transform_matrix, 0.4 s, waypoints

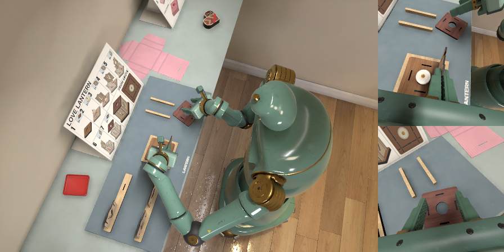R 456 -156 885, 62 -32 -72, -46 -89 0, 54. L 499 79 909, -4 -69 -72, -100 9 -3, 3. Camera 357 620 2299, 5 -43 -90, -98 -21 4
right matrix: 0.634 -0.462 0.621 0.456 -0.333 -0.887 -0.319 -0.156 0.698 -0.004 -0.716 0.885; gripper: 0.054
left matrix: -0.085 -0.996 -0.040 0.499 -0.715 0.089 -0.694 0.079 0.694 -0.031 -0.719 0.909; gripper: 0.003

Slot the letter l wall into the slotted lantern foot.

right matrix: 0.633 -0.461 0.621 0.456 -0.333 -0.887 -0.319 -0.156 0.698 -0.005 -0.716 0.885
left matrix: -0.071 -0.996 -0.054 0.502 -0.716 0.089 -0.692 0.079 0.694 -0.011 -0.719 0.902; gripper: 0.000
